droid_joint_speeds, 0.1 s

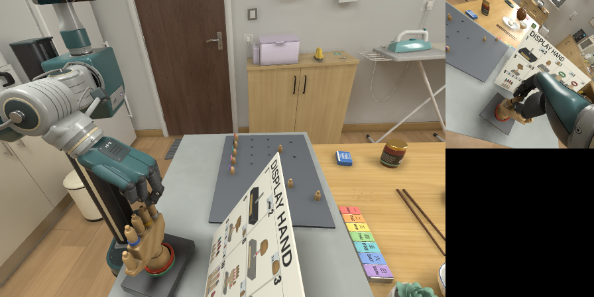R joints 91 116 -76 114 90 -69 12, 336 -517 207, -2 4 -100, 97 -23 -3, 8, tips 15 34 124, 24 58 126, 6 55 125, -10 43 57, -21 41 52. Torso joints 645. Base. Camera 498 -838 513, -1 83 -55, 100 -5 -9

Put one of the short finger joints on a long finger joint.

[-0.01, 0.02, -0.04, 0.01, -0.01, 0.05, -0.01, 1.00, 0.000, 0.000, 0.000, 0.000, 0.000, 0.000, 0.000, 0.000, 0.000, 0.000, 0.000, 0.000, 0.000, 0.000, 0.000, 0.000, 0.000, 0.000, 0.00]
